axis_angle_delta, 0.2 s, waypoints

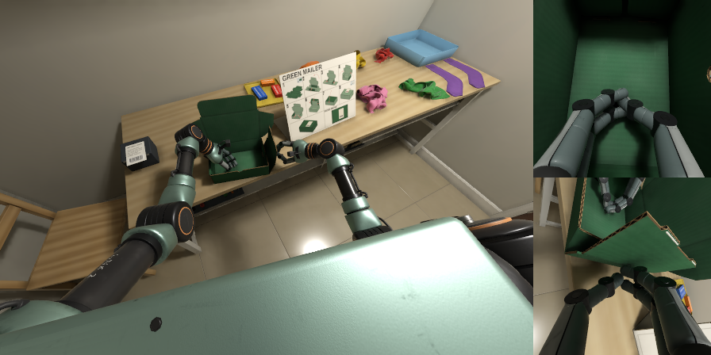R 587 -180 73, 58 61 -54, 70 -2 72, 0, tips 0 -7 144, 12 6 146, -12 5 146. L 610 19 18, 0 -50 -87, -100 2 -2, 0, tips 0 3 143, 12 0 145, -12 4 139. Base. Camera 115 -17 671, 51 -12 -85, -23 -97 0

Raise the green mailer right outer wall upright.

right position: -0.2 0.1 -0.8; rotation: -0.58 -0.21 0.79 14.6; gripper: 1.0; thumb: 0.0 -0.5 0.1; index: 0.0 0.6 0.0; middle: 0.0 0.6 0.0
left position: -0.8 -0.1 -2.1; rotation: -0.12 0.99 0.02 1.2; thumb: 0.0 -1.9 -1.1; index: 0.0 1.4 -0.8; middle: 0.0 0.8 -0.1
base: 0.0 0.0 0.0
